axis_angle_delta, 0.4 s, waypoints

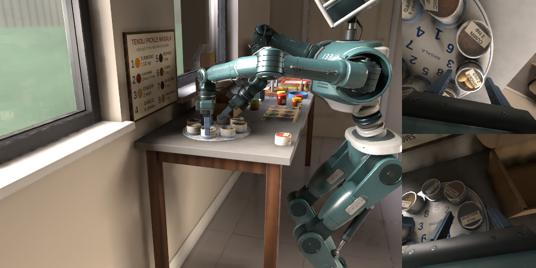R 505 -98 49, 68 -17 -71, -25 -97 -1, 76. L 559 93 40, 0 0 -100, 0 100 0, 76. Base. Camera 449 1401 431, 10 -95 -30, -99 -10 -3

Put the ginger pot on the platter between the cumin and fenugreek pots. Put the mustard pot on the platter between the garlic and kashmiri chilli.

right position: -0.7 -0.2 4.5
left position: -1.3 0.1 4.8
base: 0.0 0.0 0.0
